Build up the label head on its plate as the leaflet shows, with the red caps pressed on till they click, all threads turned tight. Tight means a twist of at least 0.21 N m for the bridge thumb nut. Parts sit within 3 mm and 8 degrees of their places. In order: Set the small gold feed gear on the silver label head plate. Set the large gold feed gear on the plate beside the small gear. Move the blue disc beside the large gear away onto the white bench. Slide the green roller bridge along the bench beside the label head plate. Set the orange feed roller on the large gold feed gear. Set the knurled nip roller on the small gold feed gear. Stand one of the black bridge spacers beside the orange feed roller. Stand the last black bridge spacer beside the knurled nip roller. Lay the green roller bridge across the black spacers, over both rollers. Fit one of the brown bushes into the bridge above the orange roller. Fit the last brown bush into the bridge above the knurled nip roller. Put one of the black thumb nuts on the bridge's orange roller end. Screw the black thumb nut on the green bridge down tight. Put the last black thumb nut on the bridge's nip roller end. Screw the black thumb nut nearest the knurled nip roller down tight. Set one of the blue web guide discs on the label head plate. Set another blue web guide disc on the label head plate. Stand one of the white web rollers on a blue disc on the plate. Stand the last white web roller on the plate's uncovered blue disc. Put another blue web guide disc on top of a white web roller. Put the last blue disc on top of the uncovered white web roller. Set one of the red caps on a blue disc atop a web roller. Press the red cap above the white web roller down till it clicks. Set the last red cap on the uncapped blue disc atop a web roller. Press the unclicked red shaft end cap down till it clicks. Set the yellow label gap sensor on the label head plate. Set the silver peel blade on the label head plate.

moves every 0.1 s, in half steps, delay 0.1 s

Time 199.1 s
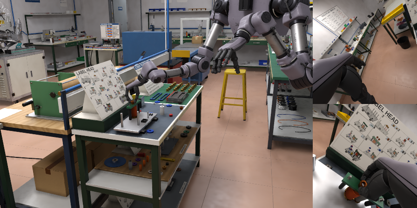C518 R463626660497600501405496532016t516530624i522561625m505561625r488543556l472540551e565577680 L571561543497598479590512542096t515512623i526395624m505394625r484394622l460398603e654571550

R503502502500474500500
R504504505500478500500
R503504507501492498500
R500504507501514498500t500520493m500491496
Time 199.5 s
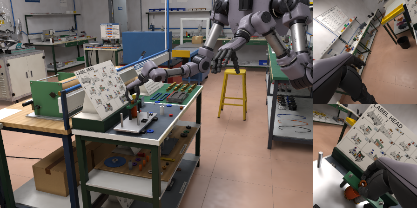C518 R463626660496600500402496519016t516531624i522562625m505561625r488543556l472540551e566578683 L571561543497598479590512542096t515512623i526395624m505394625r484394622l460398603e654571550

R499504506500530500500
R500504504500538500500
R499504502503536499500
R502506501503524499500
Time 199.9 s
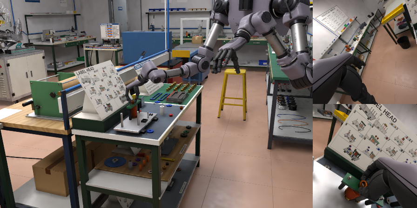C518 R463626660497600501408497539016t515530624i522562625m505561625r488543556l472540551e564576680 L571561543497598479590512542096t515512623i526395624m505394625r484394622l460398603e654571550

R505506503500508500500
R504508505500488500500i500492497
R503510507501474498500
R503508507501478498500
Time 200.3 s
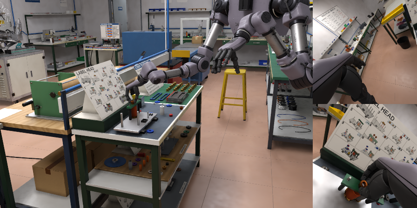C518 R463627660496600501409496542016t514530624i522561625m505561625r488543556l472540551e564576678 L571561543497598479590512542096t515512623i526395624m505394625r484394622l460398603e654571550

hold
hold
R504502505
R503498507500496500500
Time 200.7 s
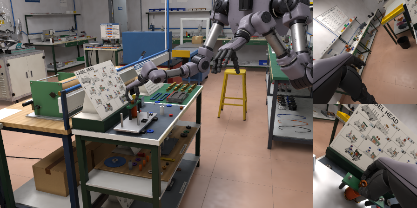C518 R463627660496600501406496533016t515530624i522562625m505561625r488543556l472540551e565577680 L571561543497598479590512542096t515512623i526395624m505394625r484394622l460398603e654571550

R503498507500484500500
R502500508501474498500
R499502509503478499500
R495504504502492501500t502520493i499489497
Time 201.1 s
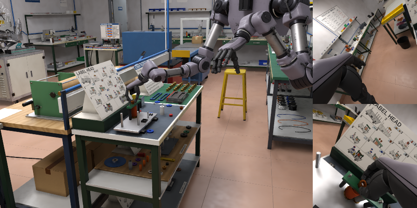C518 R463626660497600501402497521016t514531624i522563625m505561625r488543556l472540551e566577683 L571561543497598479590512542096t515512623i526395624m505394625r484394622l460398603e654571550

R498504499500514500500
R501502498500530500500
R504504498500538500500
R507504500500536500500
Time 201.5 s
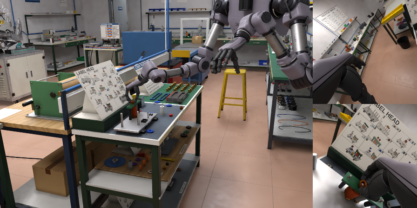C518 R463626660497600501406496533016t514531624i522563625m505561625r488543556l472540551e565577681 L571561543497598479590512542096t515512623i526395624m505394625r484394622l460398603e654571550

R505504503500524500500
R503506507500508500500
R501508506501486498500
R501508503501472498500
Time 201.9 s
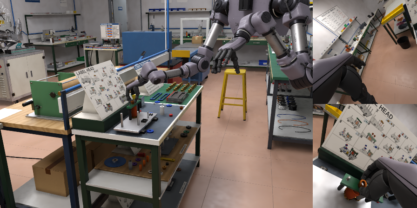C518 R463627660496600501410496544016t514531624i522563625m505561625r488543556l472540551e564576678 L571561543497598479590512542096t515512623i526395624m505394625r484394622l460398603e654571550

R501508503500478500500
hold
Rt504520493m500493498
hold
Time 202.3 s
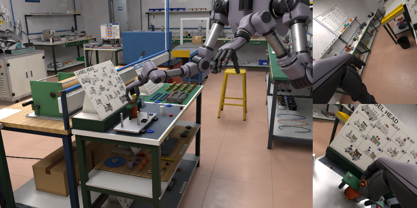C518 R463627660496600501406496532016t514531624i522563625m505560624r488543556l472540551e565577680 L571561543497598479590512542096t515512623i526395624m505394625r484394622l460398603e654571550

R502504501
R499500497
R498496496
R496496495
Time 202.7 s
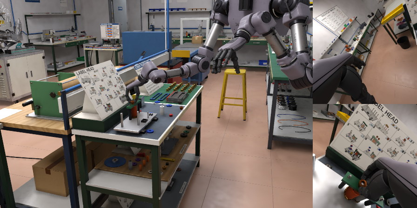C518 R463627660497600501406496533016t515531624i522563625m505560625r488543556l472540551e565577680 L571561543497598479590512542096t515512623i526395624m505394625r484394622l460398603e654571550

R496496495500500500500
R498498496
hold
hold
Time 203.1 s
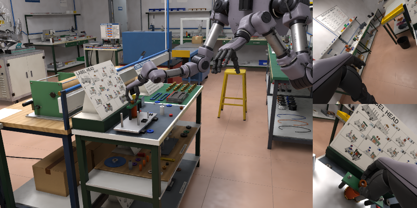C518 R463627660497600502406497533016t514531624i522563626m505560625r488543556l472540551e564576680 L572561543497598479590512542096t515512623i526395624m505394625r484394622l460398603e654571550

R500498500489500510500
R502498501482498517500
R502498501487492513500
R498498499494484506500
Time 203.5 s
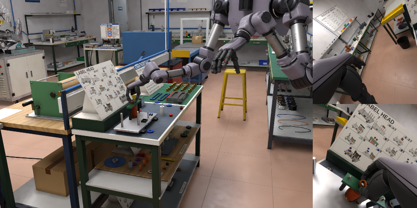C518 R463627660490599494406492532016t514531624i522563626m505560625r488543556l472540551e567578683 L572561543497598479590512542096t515512623i526395624m505394625r484394622l460398603e654571550

hold
R498500499t504519494m500493497
R499500497500508500500
R499502497500516500500
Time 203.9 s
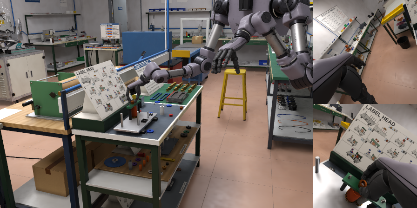C518 R463627660489599493404492526016t514531624i522563626m505560625r488543556l472540551e569579686 L572561543497598479590512542096t515512623i526395624m505394625r484394622l460398603e654571550

R499502497500522500500
R499504497499520502500
R499504497499510502500
R499502497500496500500
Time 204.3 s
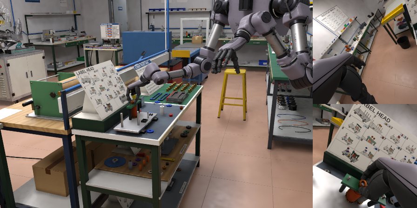C518 R463627660488599494408491538016t515531624i522563626m505560625r488543556l472540551e568578683 L572561543497598479590512542096t515512623i526395624m505394625r484394622l460398603e654571550

R497502498500490500500
R497502498500492500500
R498500499500494500500
hold
